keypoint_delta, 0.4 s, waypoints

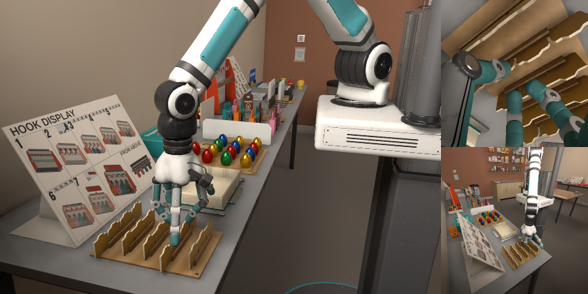R -84 384 676, 0 100 0, -96 0 28, 24, tips 0 -20 146, 109 -35 131, 12 16 147, -12 16 147, -109 -35 131. Base. Camera 467, 0 32 95, 100 -1 0

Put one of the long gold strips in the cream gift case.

R500541500495499499504499498t500500500i502499498m500500500r500500500l498499498
